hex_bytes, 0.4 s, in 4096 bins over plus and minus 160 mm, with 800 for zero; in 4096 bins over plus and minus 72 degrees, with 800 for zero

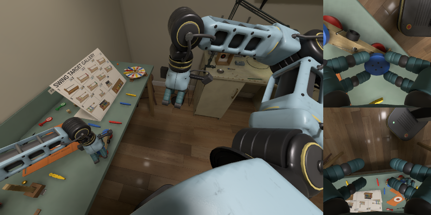R 49 302 283, 0 100 0, -31 0 -95, 35, tips 19 -26 110, 19 26 110, -19 26 110, -19 -26 110. L -297 582 203, 0 100 0, 54 0 -84, 20, tips 19 18 108, 19 -18 108, -19 -18 108, -19 18 108. Base. Head -32 50. Camera 619, 0 77 64, 100 0 0

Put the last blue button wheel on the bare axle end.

800800800800800800AF0800800800800800800800800800800800800800800800800800800CDB8008298088007CC8108007C3814800836811800800800800800
